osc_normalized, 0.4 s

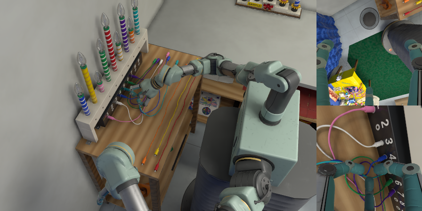R 579 -230 70, 64 11 -76, 52 -78 33, 20, tips 0 -18 133, 16 9 133, -15 9 132. L 400 332 363, 0 0 -100, 0 -100 0, 142, tips 0 82 147, 71 -41 147, -71 -41 147. Base. Camera 192 618 1303, 18 -55 -82, -96 -27 -3

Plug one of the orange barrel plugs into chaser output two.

[-0.325, 0.611, 0.055, -0.033, 0.058, 0.574, 0.72, 0.000, 0.000, 0.000, -0.006, 0.001, 0.000, 0.000, 0.000, 0.000, 0.000, 0.000, 0.000, 0.000, 0.000, 0.000, -1.00, 0.000, 0.000, 0.000, 0.000, 0.000, 0.000, 0.000, 0.000, 0.000, 0.000, 0.000, 0.000]
